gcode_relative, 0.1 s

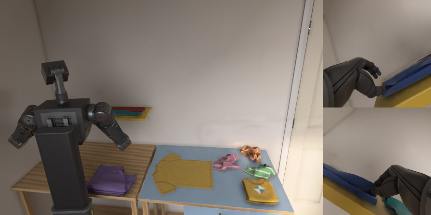R 571 -34 1203, 80 22 -55, 58 -9 81, 0, tips 12 34 105, 17 42 105, 3 39 105, -11 38 102, -23 40 92. L 626 238 1205, 71 -36 -60, -63 4 -78, 27, tips 13 -20 104, 20 -59 105, 6 -59 105, -8 -34 55, -18 -33 50. Base. Camera -1212 -596 1906, 93 2 -36, 1 -100 -5

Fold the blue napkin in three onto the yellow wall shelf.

T2 G91 G1 X-4.4 Y4.0 Z3.0 A0.1 B1.8 C0.0 S26.1
